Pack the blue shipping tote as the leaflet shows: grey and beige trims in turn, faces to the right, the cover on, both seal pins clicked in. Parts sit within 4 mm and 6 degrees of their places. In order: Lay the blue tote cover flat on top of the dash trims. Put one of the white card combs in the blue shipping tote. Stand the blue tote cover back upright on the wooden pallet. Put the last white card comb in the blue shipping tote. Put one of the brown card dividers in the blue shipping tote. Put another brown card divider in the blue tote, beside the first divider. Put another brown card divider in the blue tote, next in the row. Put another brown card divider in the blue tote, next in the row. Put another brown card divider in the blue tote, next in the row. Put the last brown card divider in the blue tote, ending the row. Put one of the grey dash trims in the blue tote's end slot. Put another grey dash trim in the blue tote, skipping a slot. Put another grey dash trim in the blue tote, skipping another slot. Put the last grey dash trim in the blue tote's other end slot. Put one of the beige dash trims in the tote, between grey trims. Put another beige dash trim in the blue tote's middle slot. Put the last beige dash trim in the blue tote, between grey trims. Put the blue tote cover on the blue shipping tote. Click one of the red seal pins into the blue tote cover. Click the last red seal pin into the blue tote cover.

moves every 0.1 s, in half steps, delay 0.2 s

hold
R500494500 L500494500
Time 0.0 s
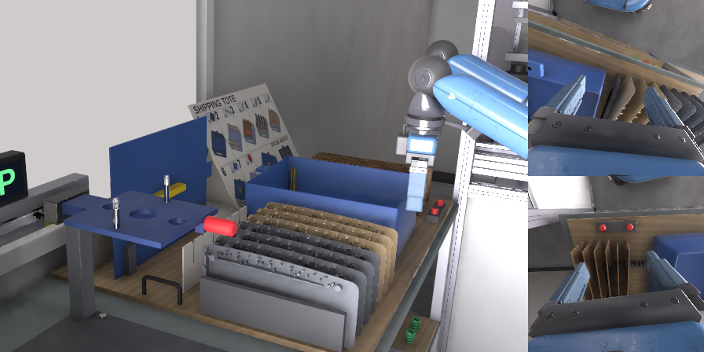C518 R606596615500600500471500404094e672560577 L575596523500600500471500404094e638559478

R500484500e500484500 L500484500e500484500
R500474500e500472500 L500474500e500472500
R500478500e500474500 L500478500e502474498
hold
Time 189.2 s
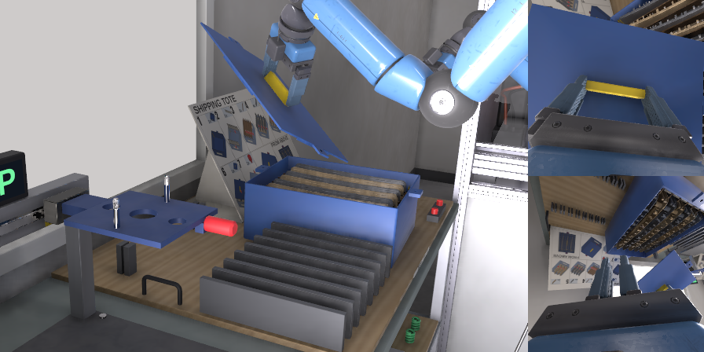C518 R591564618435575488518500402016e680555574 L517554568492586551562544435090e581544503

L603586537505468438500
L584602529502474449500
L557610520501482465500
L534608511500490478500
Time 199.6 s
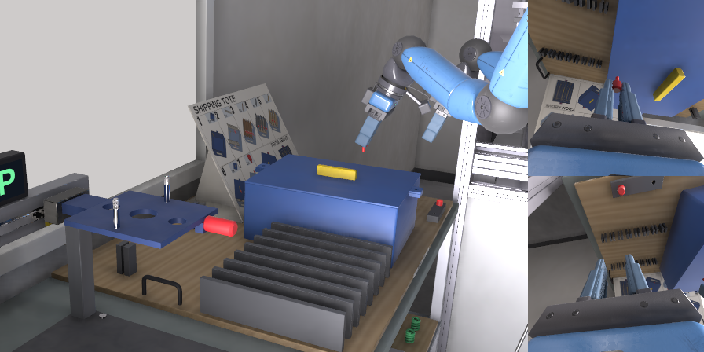C518 R610598629473595513460501409032e684556568 L553588599465592515461500408015e605547518

R529606459484498466500 L364500488
R521576469491500476500 L364500488
R512544482495500487500 L366500489
R506518491 L384504489
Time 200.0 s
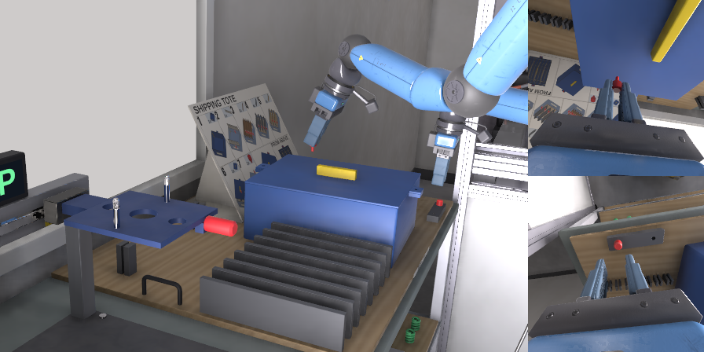C518 R616621620497600502461501408032e681556570 L523588597465592515461500408015e590540523

R503504496498500498500 L410512492
L448524495
L478528500
L496520501
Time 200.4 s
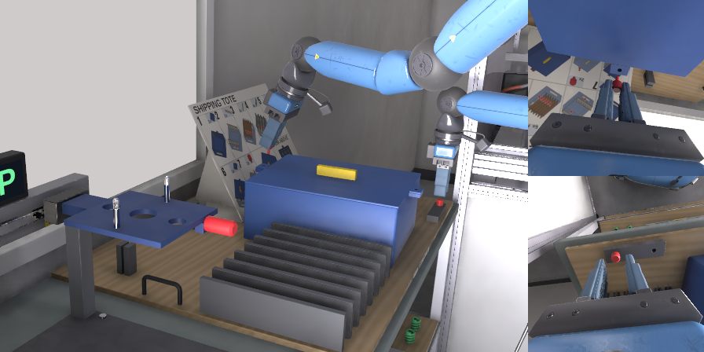C518 R617623619500600501461501408032e680555570 L502591594465592515461500408015e577530527

hold
hold
hold
hold
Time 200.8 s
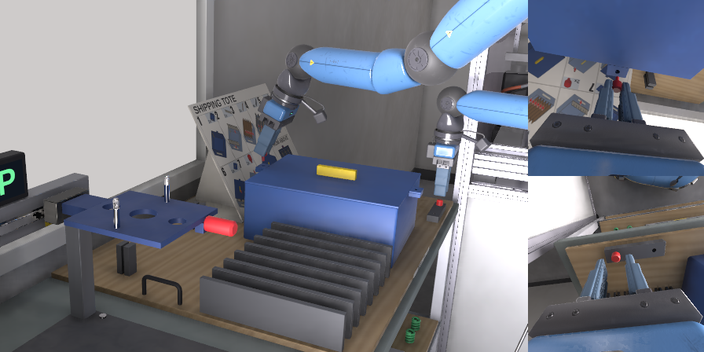C518 R617623619500600501461500408032e680555570 L502594595464592515461500408015e577529528

hold
L502508500
L502514500
L502516500
L500516500
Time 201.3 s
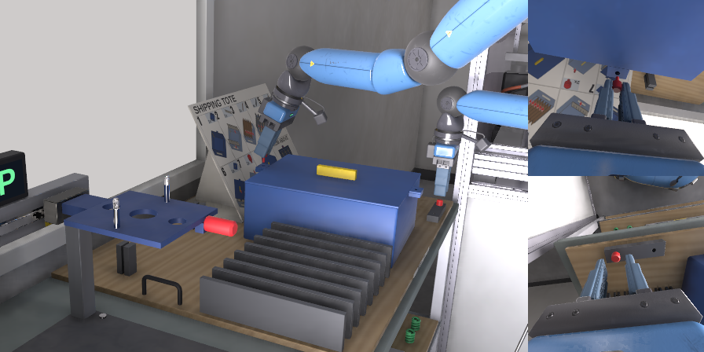C518 R617623619500600501461500408032e680555570 L502595595464592515461500408015e577529528

L500518500
L500518500
L502520498
L502516498
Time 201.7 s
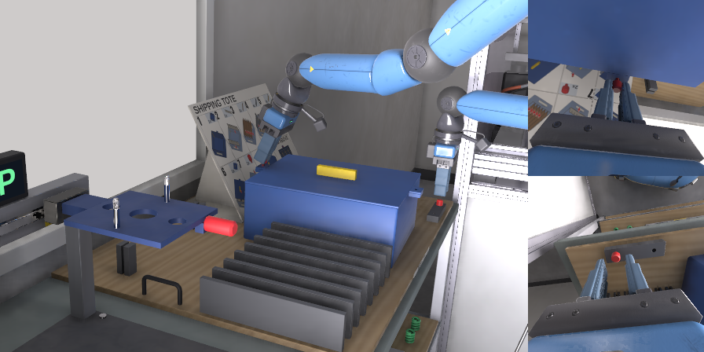C518 R617623619500600501461500408032e680555570 L502599595464592515461500408015e576528529

L502512498
hold
L502504498
L502496498
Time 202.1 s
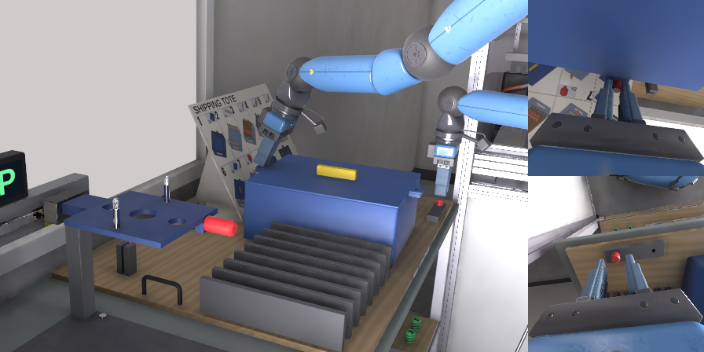C518 R617623619500600501461500408032e680555570 L502600595463592516461500408015e576527529

L504494499
hold
hold
L502496498
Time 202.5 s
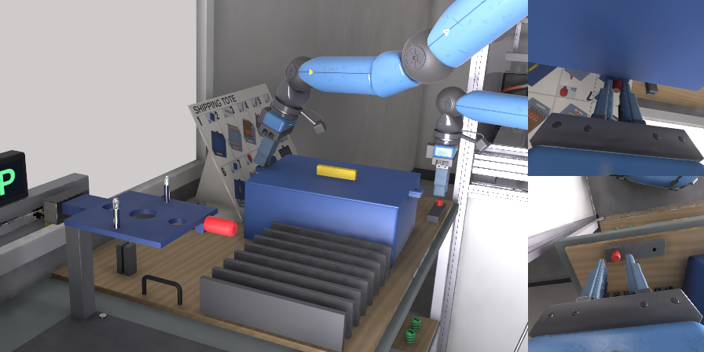C518 R616623619500600500461500408032e680555570 L501600595464592515461500408015e576529528

hold
hold
hold
L504496499500500500512
hold
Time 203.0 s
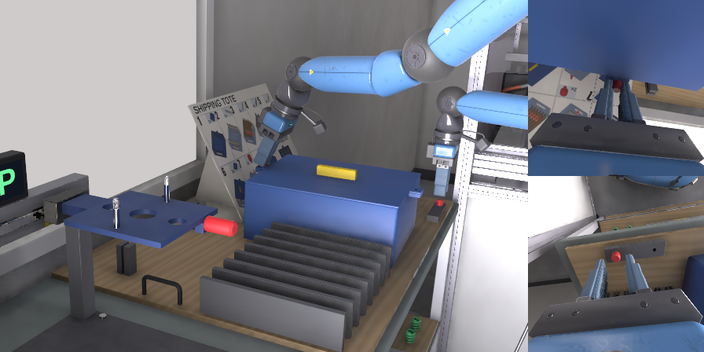C518 R617623619500600500461500408032e680555570 L501600595464592515461500408015e576528528

hold
hold
hold
hold
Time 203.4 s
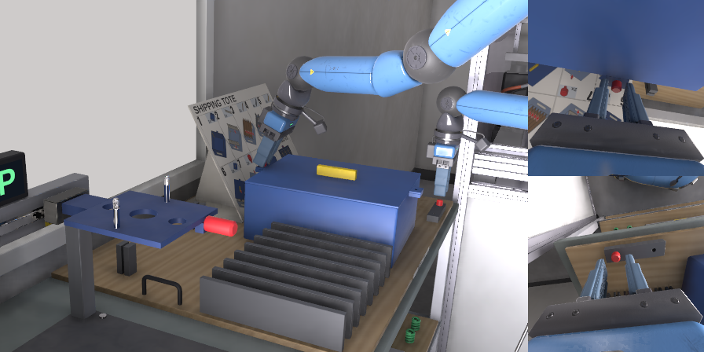C518 R617623619500600501461500408032e680555570 L502600595464592515461500408027e576529528

L498500500
hold
hold
R502514500
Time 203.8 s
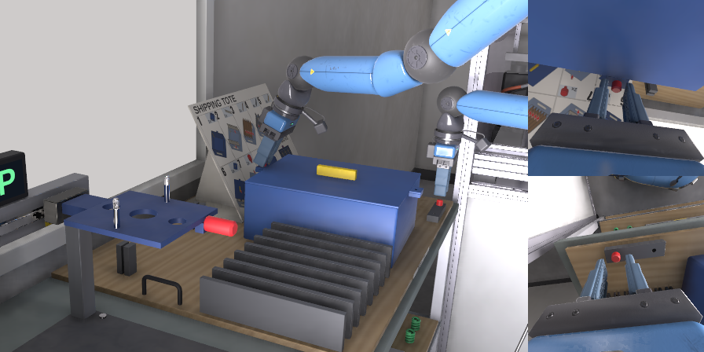C518 R617623619500600501461500408032e680555570 L502600595464592515461500408027e576528528

R502530502
R500536500
R500532500
R500520500
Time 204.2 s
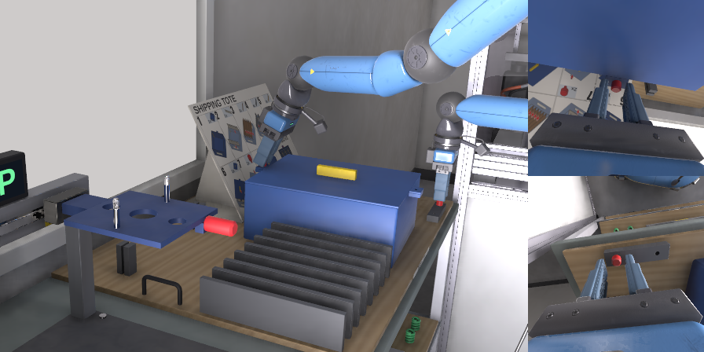C518 R617628619500600500461500408032e679555571 L502600594464592515461500408027e576528528

hold
hold
R500498500500500500468
hold
hold
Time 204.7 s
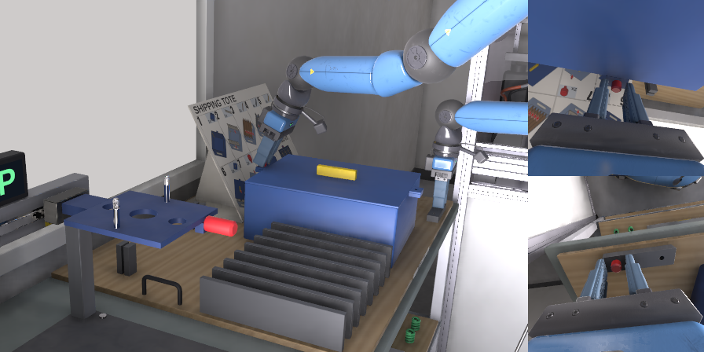C518 R617631619500600500461500408032e679555571 L502600594464592515461500408027e576528528

R500500500
hold
hold
hold
hold
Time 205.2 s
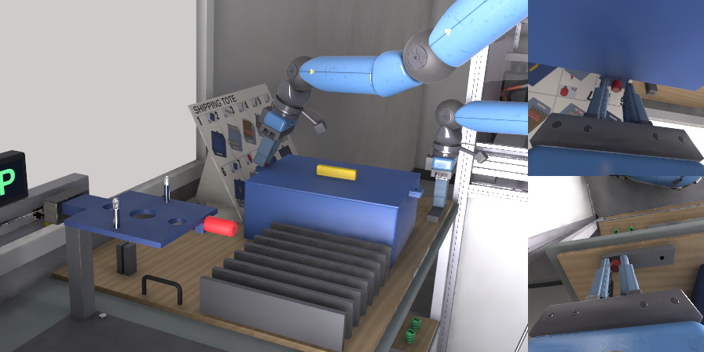C518 R617631619500600500461500408015e679555571 L502600594464592515461500408027e576528528

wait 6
R498482498 L500484500
R498462498 L501472496500504498489
R497430493 L499472477501516496500
R495402485 L495476454501528494500
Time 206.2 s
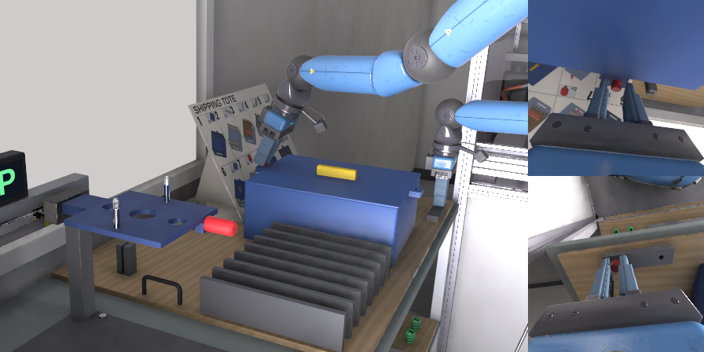C518 R617628619500600501461500408014e679555571 L502597595464592516460500408027e577529527

R485392464 L489476426504546493500
R471396443 L487474403508560491500
R457414420 L486472391512568492500
R447440399 L484472389515570495500
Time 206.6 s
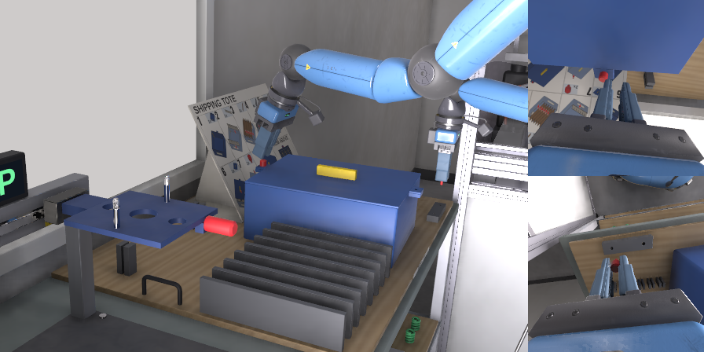C518 R614607614499600501461501408014e680556568 L500592582474593526437504423016e577538514

R441466388 L484470389520570500500
R438484385 L486468391524570505500
R438494383 L486468389527568508500
R440498384 L486468389529564508500
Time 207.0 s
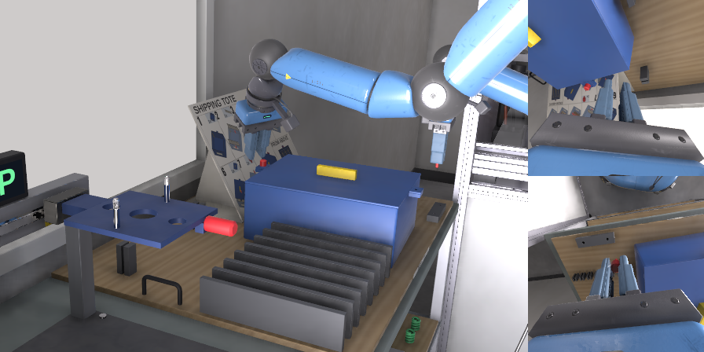C518 R602596592500600501461501408014e675555565 L497585558495588546407512466016e573541498

R443498388 L486468397531558510500
R447498399 L486472409530550512500
R462498427 L491480435522534511500
R477498454 L496486460513520507500
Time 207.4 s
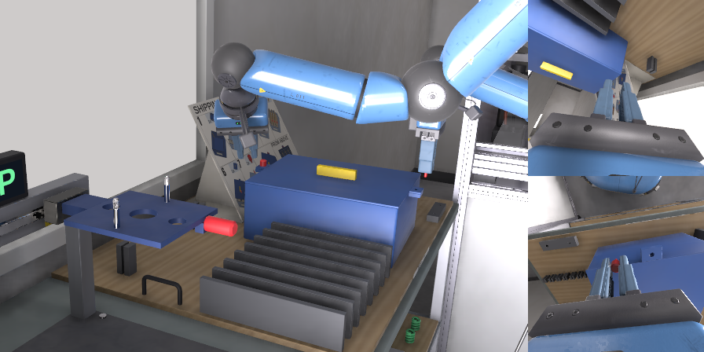C518 R590595567500600501461501408014e666553561 L494578535514576563401507515016e564536486

R490500480 L499492484505510503500
hold
hold
hold
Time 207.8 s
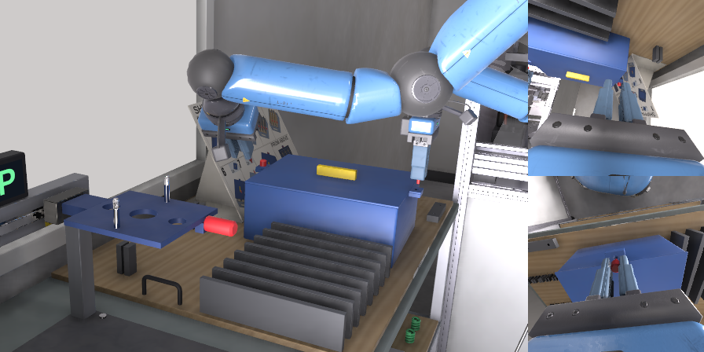C518 R585595559500600501461501408014e664552559 L493576527520571568404500529016e561534483

hold
hold
R498500498 L500502498
L500502500
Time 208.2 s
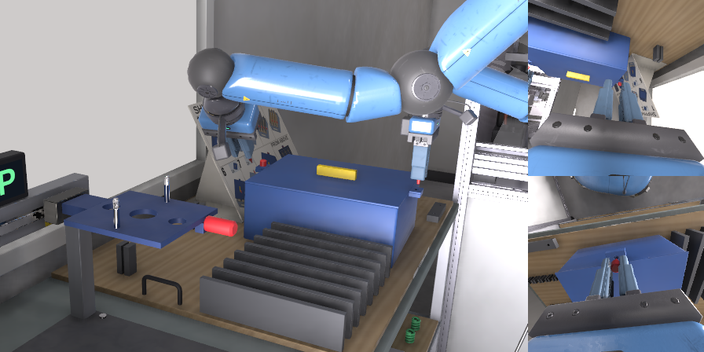C518 R585595559500600500461500408014e664552559 L493576527520571567404500528016e561534483

hold
hold
hold
hold
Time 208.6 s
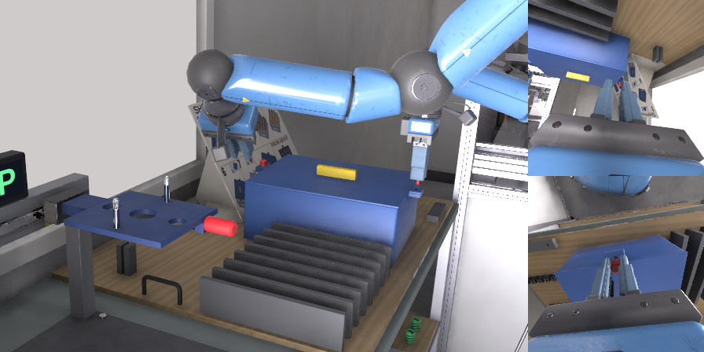C518 R585595559500600500461500408014e663552559 L493576527520571567404500528016e561534483

R500506500
R500514502
R502516502
R502516500
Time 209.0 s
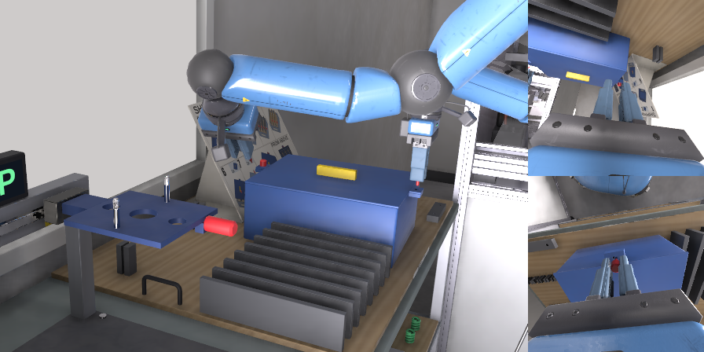C518 R585597559500600500461500408014e663552559 L493576527520571567404500528016e561534483

R500518500
R500520500
R502520500
R502516498
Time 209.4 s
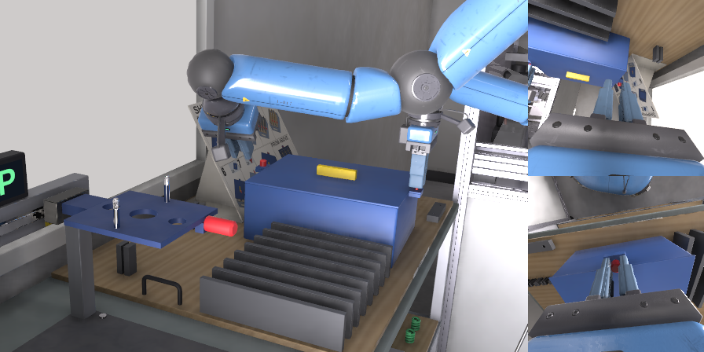C518 R585601559500600501461500408014e664552559 L493576527520571567404500528016e561534483

R502510498
hold
R502500498
R502494498 L498500500
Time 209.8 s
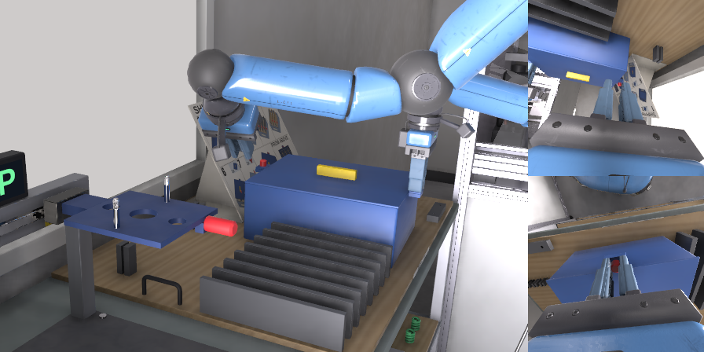C518 R585602559499600501461500408014e664552559 L493576527520571567404500528016e561534483

R502492498
hold
hold
R502498498
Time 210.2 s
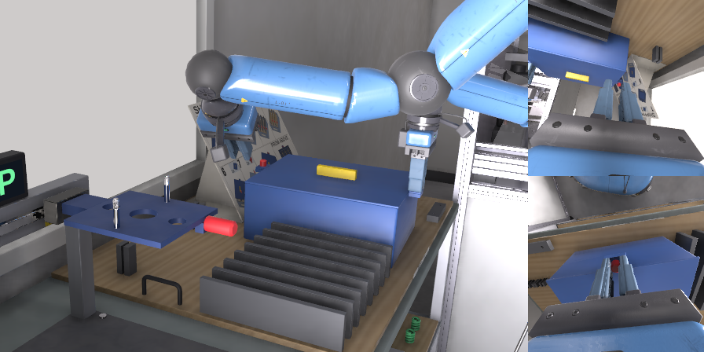C518 R585602559500600501461501408014e664552559 L493576527520571567404501528016e561534483

hold
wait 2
R500500500500500500500
hold
hold
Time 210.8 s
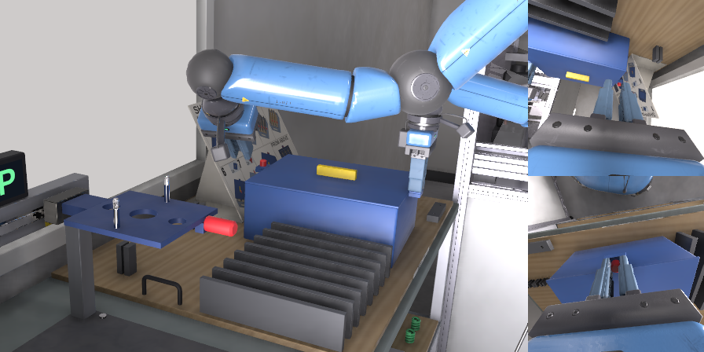C518 R585602559500600501461501408014e664552559 L493576527520571567404500528016e561534483

hold
R500500500500500500512
hold
hold
hold
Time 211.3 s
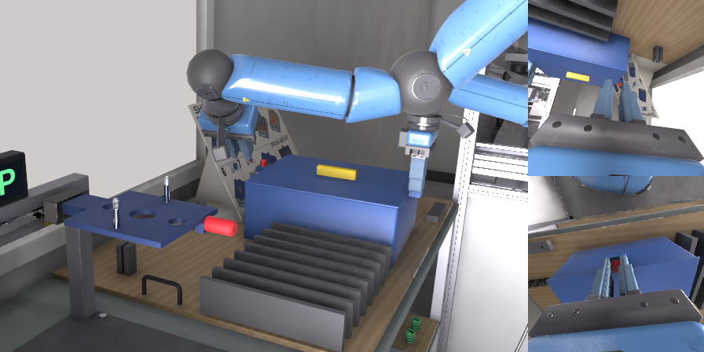C518 R585602559500600501461501408014e664552559 L493576527520571567404500528016e561534483

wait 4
R502498500
hold
R502500500
hold
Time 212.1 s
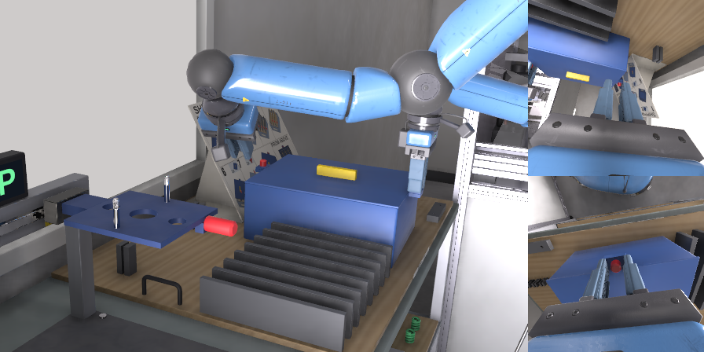C518 R585601559500600501461501408026e664552559 L493576527520571567404500528016e561534483

hold
R500496500
R502482500
R504468503
R513464517499500504500
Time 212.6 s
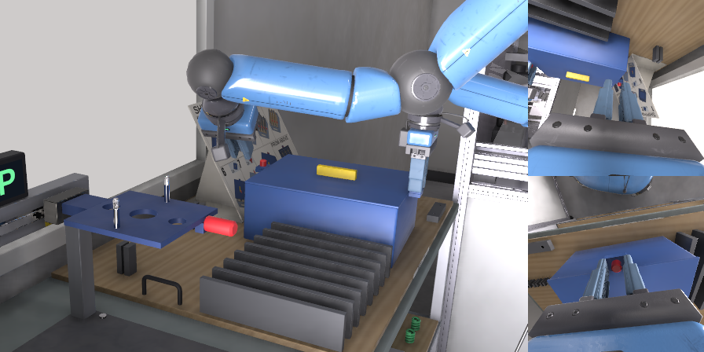C518 R585600559499600501461501408026e664552559 L493576527520571567404500528016e561534483

R525464536503500507500
R541460559504500511500
R552452576505500513500
R556448585507500516500
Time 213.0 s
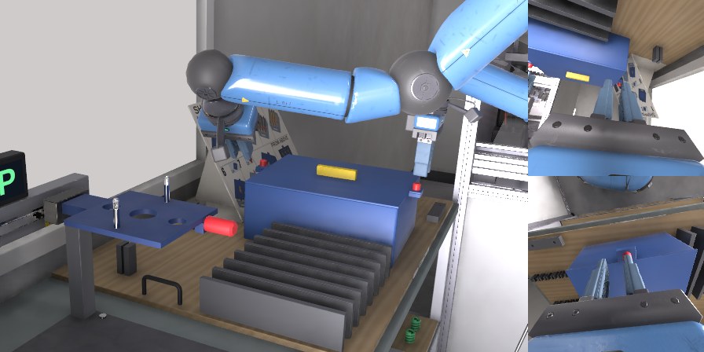C518 R590591567494600502461500408026e671554561 L493576527520571567404500528016e561534483

R556448585507500516500
R551452580507500514500
R545458568506500511500
R533470550504500509500
